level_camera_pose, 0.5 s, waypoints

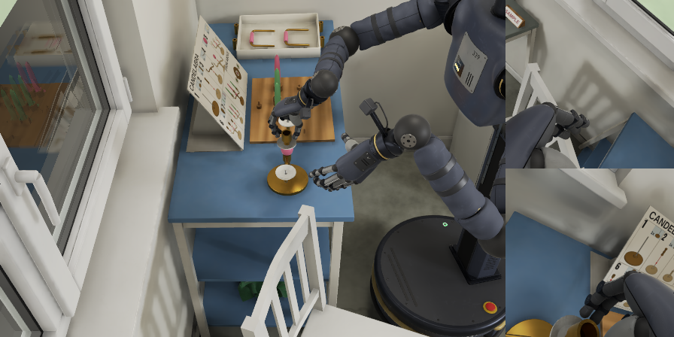R 31 1133 1240, 0 100 0, -93 0 37, 34, tips 14 21 124, 24 70 125, 7 71 126, -9 40 59, -22 41 53. L 122 938 942, -39 55 74, 64 -42 65, 96, tips 15 12 123, 21 -106 124, 4 -106 125, -13 -107 122, -28 -104 102. Base. Camera 1332, -4 72 70, 100 6 0
R508783560500600500407500537034t500500500i500500500m500500500r500500500l500500500 L531735486461555574564458565096t500500500i500500500m500500500r500500500l500500500 B500500500

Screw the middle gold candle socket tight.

R508783560500600501405500470034i500501500m500502500r499500505l501498504 L531735485
